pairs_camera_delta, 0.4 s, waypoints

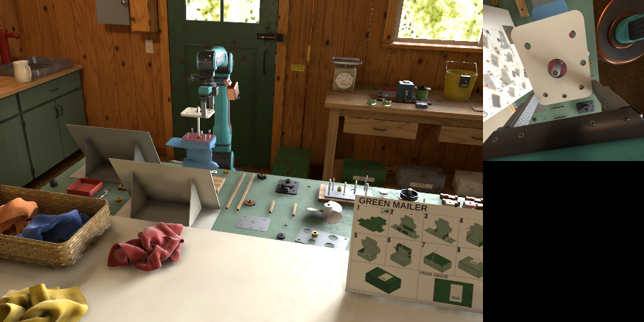R -151 -222 1910, -2 91 41, 23 -39 89, 102. Base. Camera 967, 2 -91 -41

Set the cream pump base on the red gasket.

position x=-2 y=+56 z=+26 rotation rx=+0.0 ry=-0.1 rz=+0.1 grip=-9 | base forward=+0 left=+0 turn_left=+0.0
